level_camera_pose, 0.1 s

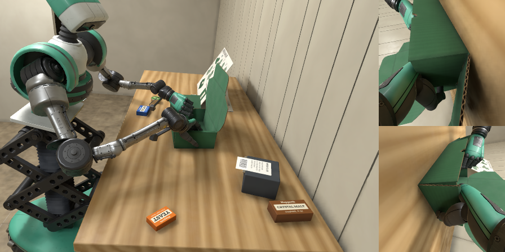R 76 563 989, 63 77 9, -14 -1 99, 9, tips 16 40 123, 21 65 125, 4 64 125, -12 63 122, -27 64 109. L 69 547 1236, 86 50 14, -22 11 97, 0, tips 13 -39 105, 19 -52 109, 6 -45 62, -10 -43 56, -22 -42 51. Base. Camera 589, 4 44 90, 100 -9 0
R519641497563577509486499599009t500500500i500500500m500500500r500500500l500500500 L517637559586550514478511597000t500500500i500500500m500500500r500500500l500500500 B500500500

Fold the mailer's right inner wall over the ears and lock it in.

R519643497567574510485500599000t501515494i499493498m501496499r500498499 L518639559586549515478510597000t503484489i503515489l501501501
